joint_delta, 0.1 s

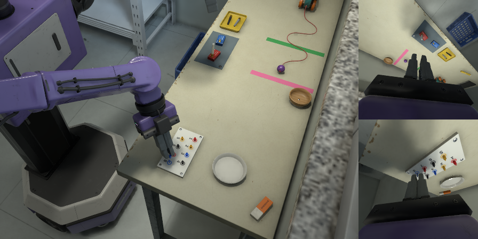R joints 130 12 54 99 77 83 -97, 538 -66 45, 38 -24 -89, 53 85 0, 5. L joints 157 52 46 101 -30 -112 102, 490 315 216, 22 13 -97, -50 87 1, 11. Torso joints 570. Camera 745 -421 740, -26 53 -81, 90 43 0

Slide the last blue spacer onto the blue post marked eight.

R501503495521484487514500 L500500500501500500500500
